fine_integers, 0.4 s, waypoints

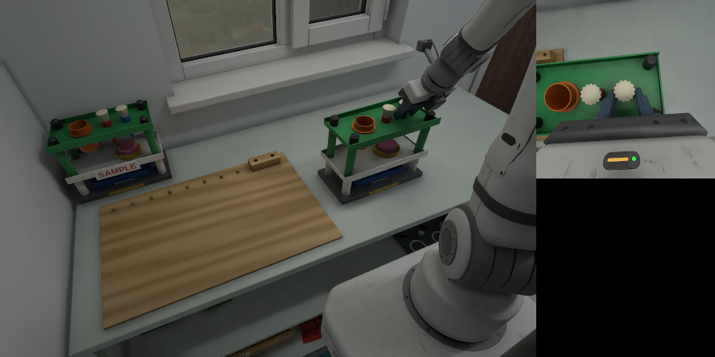R 470 -206 207, 47 -1 -88, -1 -100 0, 34. Base. Camera -70 375 674, 68 -25 -69, -38 -92 -5
47008,-20610,20704,30414,-207,7674,3418,0,0,0

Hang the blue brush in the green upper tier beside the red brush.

47029,-20616,22682,30424,-207,7660,3424,-10,-1,0
